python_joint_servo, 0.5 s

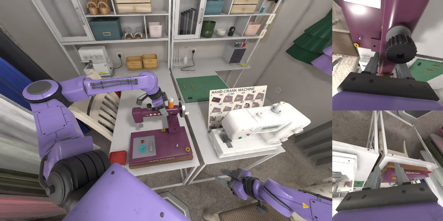R joints 133 41 16 137 52 5 -148, 365 -113 121, 16 56 -81, -96 28 0, 40. L joints 135 74 46 119 -53 -77 10, 477 271 257, 21 -27 -94, 78 63 -1, 46. Torso joints 765. Base. Camera 122 44 719, 57 35 -74, 52 -85 0
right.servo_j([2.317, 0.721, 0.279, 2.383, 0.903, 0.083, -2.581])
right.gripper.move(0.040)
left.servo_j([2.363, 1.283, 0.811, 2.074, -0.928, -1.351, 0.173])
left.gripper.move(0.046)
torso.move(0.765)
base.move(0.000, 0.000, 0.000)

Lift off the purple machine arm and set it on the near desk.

right.servo_j([2.324, 0.731, 0.272, 2.391, 0.897, 0.086, -2.586])
left.servo_j([2.181, 1.154, 0.812, 1.718, -0.863, -1.217, -0.156])
left.gripper.move(0.036)
